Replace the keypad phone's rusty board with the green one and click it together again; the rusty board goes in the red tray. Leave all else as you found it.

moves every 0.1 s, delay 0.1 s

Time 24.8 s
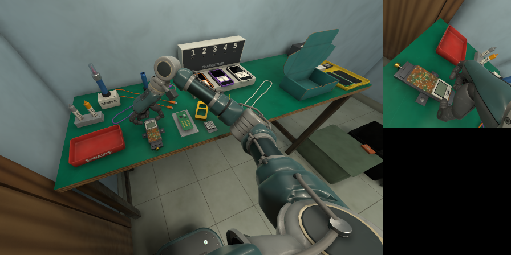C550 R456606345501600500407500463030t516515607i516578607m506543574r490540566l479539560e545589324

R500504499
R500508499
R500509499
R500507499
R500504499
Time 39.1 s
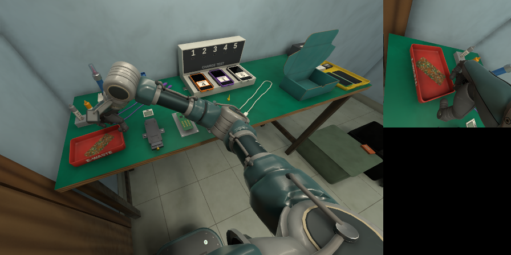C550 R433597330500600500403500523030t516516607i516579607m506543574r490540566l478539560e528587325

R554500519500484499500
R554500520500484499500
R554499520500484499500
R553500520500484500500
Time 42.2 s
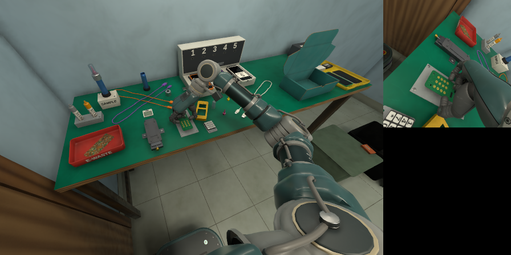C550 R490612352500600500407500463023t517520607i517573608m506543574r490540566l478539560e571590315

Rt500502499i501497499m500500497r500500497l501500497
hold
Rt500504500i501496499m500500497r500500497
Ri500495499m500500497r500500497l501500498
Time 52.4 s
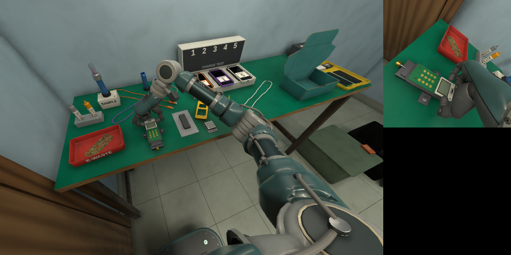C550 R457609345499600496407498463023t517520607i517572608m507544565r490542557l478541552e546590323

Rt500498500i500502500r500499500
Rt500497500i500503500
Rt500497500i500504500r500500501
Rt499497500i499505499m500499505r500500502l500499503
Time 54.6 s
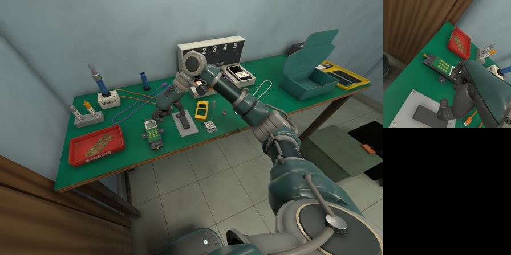C550 R480603345500600498407499463030t516516607i516578607m507543574r490540566l478539560e562588320

R554499499501500499500
R554500499
R554501500501500499500
R549506499
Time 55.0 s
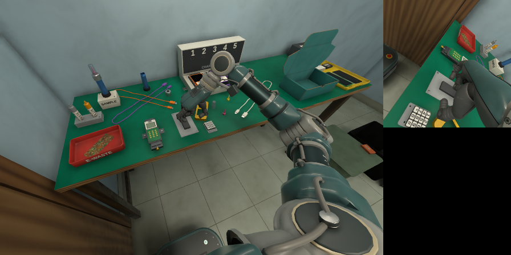C550 R504603346500600500407500463030t516516607i516578607m507543574r490540566l478539560e584584310

R540515499
R526520499
R513520500
R504514499
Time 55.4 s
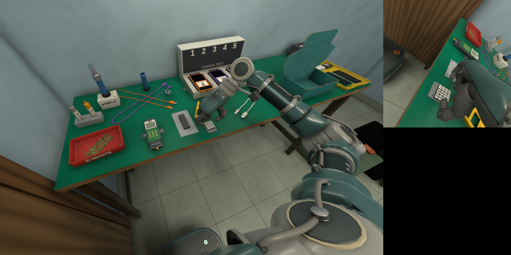C550 R516610346500600500407499463030t516516607i516578607m507543574r490540566l478539560e593583302

R501508499
hold
hold
R499499499
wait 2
R499503499
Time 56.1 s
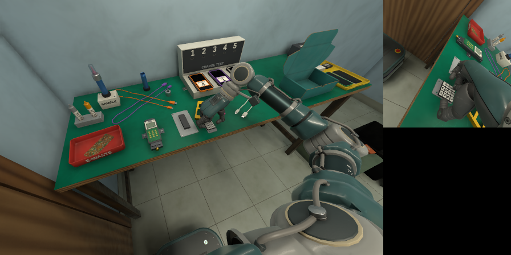C550 R517612346500600500407500463030t516516607i516578607m507543574r490540566l478539560e593584302

R499507499501500500500
R499509499
R500507499
R500504499
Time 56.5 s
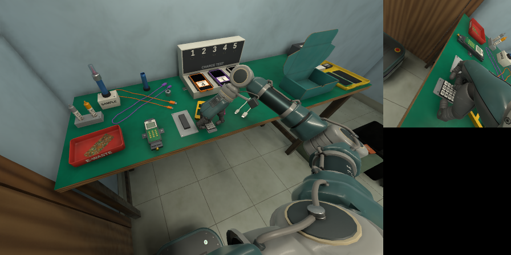C550 R517615346500600500407500463030t516516607i516578607m507543574r490540566l478539560e593584301

hold
hold
Rt501505499i501495500
hold
Ri501495500
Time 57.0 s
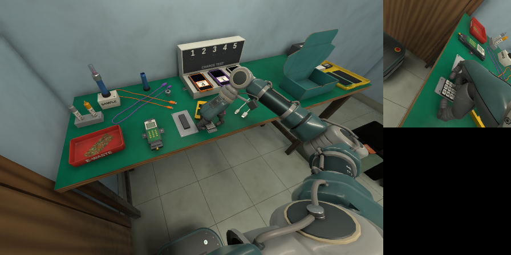C550 R517615346500600500407500463029t516516607i516577608m507543574r490540566l478539560e593584301

Rt500504500i500495500
Ri500495500
Ri500495500
Rt500499499i500498499
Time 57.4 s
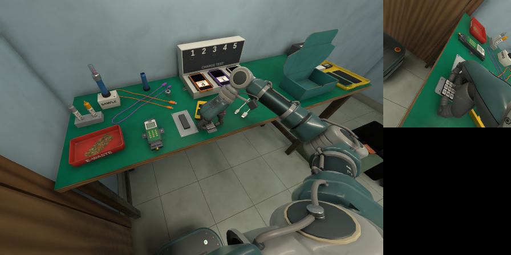C550 R517615346500600500407500463021t516521607i517571608m507543574r490540566l478539560e593584301

Rt500502499i500497498m500500498r500501498l501501498
Rm500500497r500500497
Rt500505499i501495499m500500497l501501497
Rt500504499m500500497r500500497
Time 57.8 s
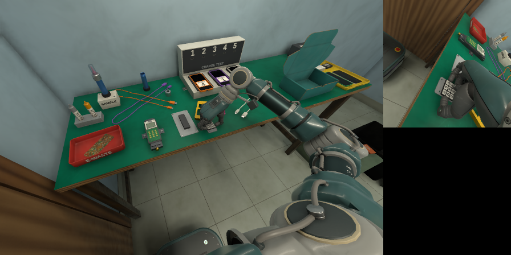C550 R517615346500600500407500463021t517521607i517571607m507543572r490540564l479540558e593584301

Rm500500497r500500497l500500498
Rm500500497r500500497l500500498
hold
R499497499m500500497r500501497l500501498
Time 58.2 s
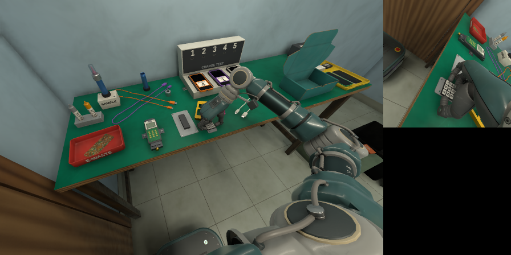C550 R517615346500600500407500463021t517521607i517571608m507544568r490540561l479540555e593584301

R499492498
R496481498
R492473497m500501499r500501499l500500499
R477471493
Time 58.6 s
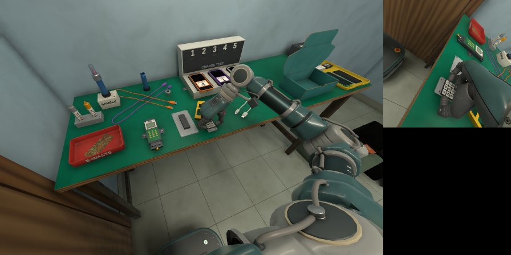C550 R516611346500600500407500463021t517521607i517571608m507544565r490541558l478541553e592583303

R462476489
R450486486
R446494486
R445500485e466508520
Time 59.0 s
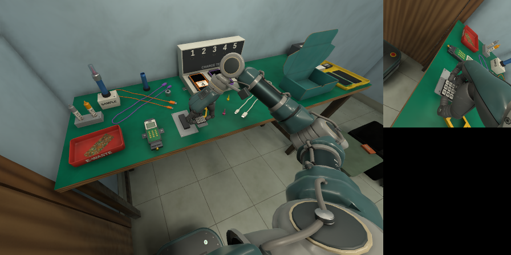C550 R503603343500600500407500463022t517521607i517571608m507544565r490542558l478541553e585585309

R445500485
R446500485
R446500485
R448502486
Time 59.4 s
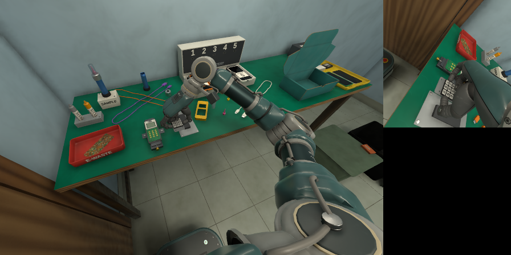C550 R482602337501600500407501463022t517521607i517571608m507544565r490542558l478541553e570588317

R453504487
R467507491
R481509494
R492507497500500501500
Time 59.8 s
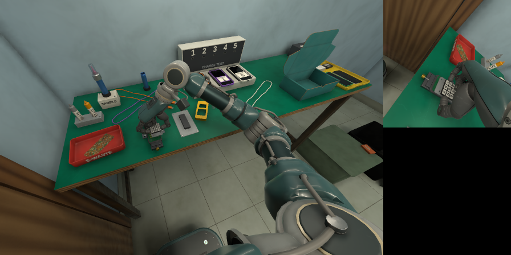C550 R463605333501600501407501463022t517521607i517571608m507544565r490542558l478541553e555591321

hold
hold
hold
R500503499
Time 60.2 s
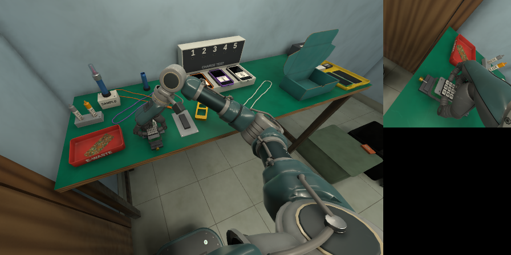C550 R462606332500600500407500463022t517521607i517571608m507544565r490542558l478541553e554591321

R500507500
R500509500
R500507500t500503499i500496499
R499503499t500501500i500499500
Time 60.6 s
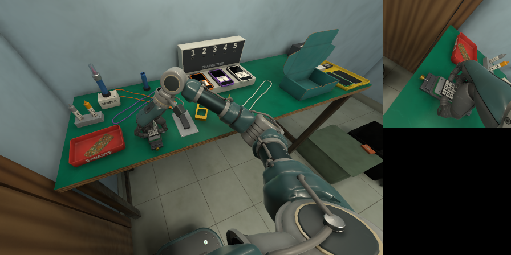C550 R462609332500600500407500463022t517521607i517571608m507544565r490542558l478541553e554592320

Rt500499500i500501500
Rt500498500
Rt500497500i500503500
Rt499495500i499506499m500500502r500500502l500500502
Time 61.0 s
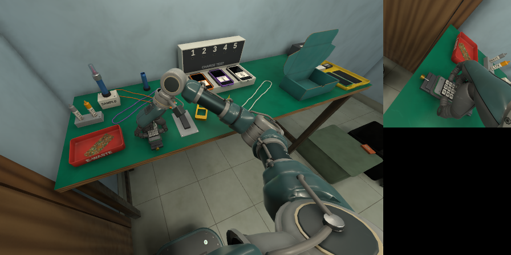C550 R462609332500600500407500463023t517520607i517572608m507544565r490542558l478541553e554593320

Ri499506499m500499505r500499504l500499504
Rm500500506
Rm500500506r500500504l500500503
Rm500500504r499500503l500500502
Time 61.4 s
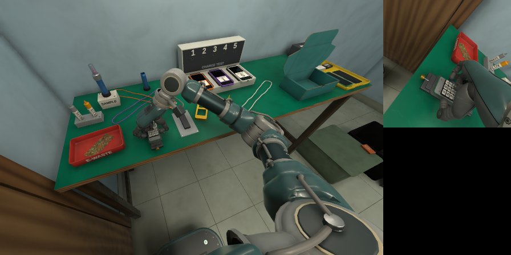C550 R461609332500600500407500463030t516516607i516578607m507544570r490541562l478540556e554593320

Rm500499503r500500502
Rr500500502l501500501
Rr500500502l501500501
hold
Rr500499501l500499501
hold
R500496499
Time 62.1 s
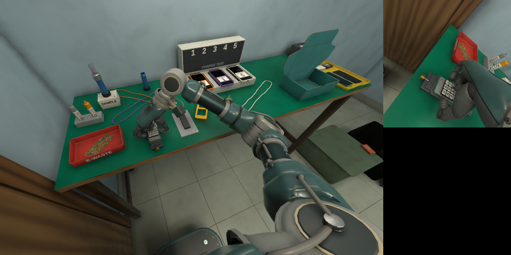C550 R462609332500600500407500463030t516515607i516578607m507543574r490540566l479539559e554593320

R500488499
R499482499
R499481498
R499486498
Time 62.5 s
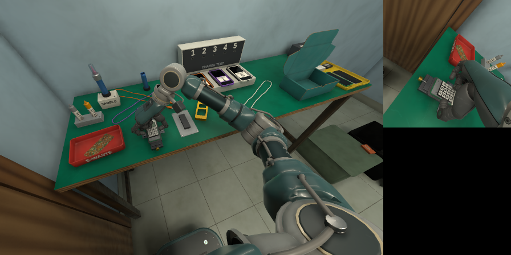C550 R461604332500600500407500463030t516515607i516578607m507543574r490540566l478539559e554591321

hold
R500498499
R500500499
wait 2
Rt501499504i500503506m499500505
Rt503492512i501512514m498505523
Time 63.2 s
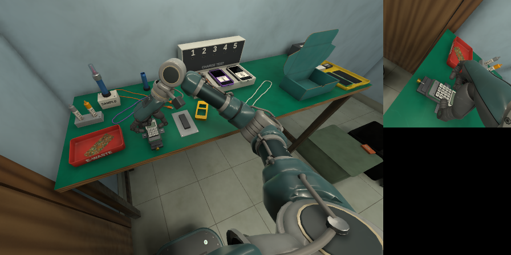C550 R462602332500600500407500463030t516515607i516578607m507543574r490540566l478539559e553589322

Rt500482516i502521516m498529544
Rt497476512i504522510m501552544
Rt499482505i506513503m503553527
Rt499490500i503503501m501538508
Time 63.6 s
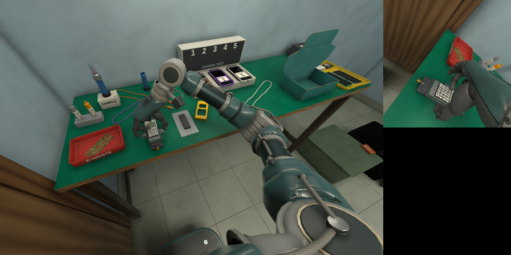C550 R462602332500600500407500463071t516498623i518601624m505567618r490540566l478539559e553589322

Rt500496499i502501500m500518500
Ri502500500
R500498499t499502501i502497501m500497500
R501492500t500508501i502491501m500490500
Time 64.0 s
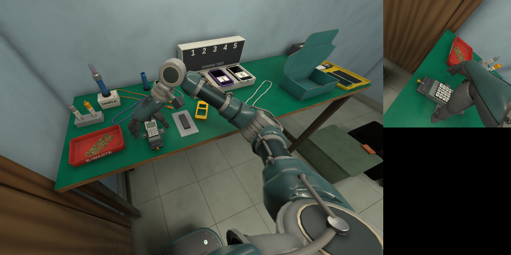C550 R462602332500600500407500463096t515488623i523605625m506606625r490540566l478539559e553589322

R504485503500501500500t500514501i501487501m500488500
R515485512500505500500t500513501i500489500m500489500
R528488521500510500500i500491499m500489500
R538494529500513500500i500497500m500495500
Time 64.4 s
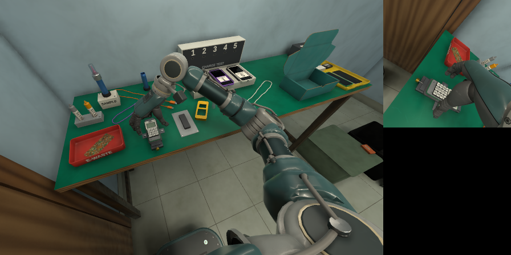C550 R466597336500600500406500467074t515503627i524591626m506592625r490540566l478539559e558587322

R541497532500514500500t500502498i500496500m500495500
R541499533500514499500t500499500i500497500
R541499533500513499500t501517500i499487499m500488498r500501498l501500499
R541499533501513500500t500502500i500499500m500499500r500501500l501500500
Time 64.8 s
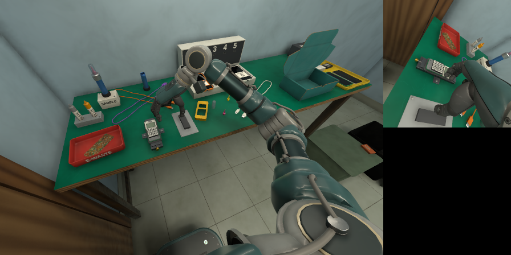C550 R482596349500600500401500486066t515504625i524585625m506585625r490540566l478539559e570584318

R542499533501513500500m500502500
R542500533501514500500t499495499r500500501l500500501
R541502532500514499500e522491490
R535509527500512499500
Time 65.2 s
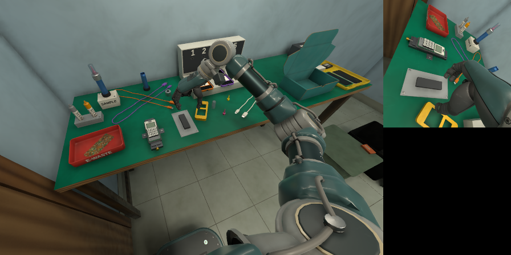C550 R499596362499600500400499505062t515508625i524585626m506585625r490541566l479539559e579582314

R528516521501509499500
R516520512501505500500
R507517505
R501510501
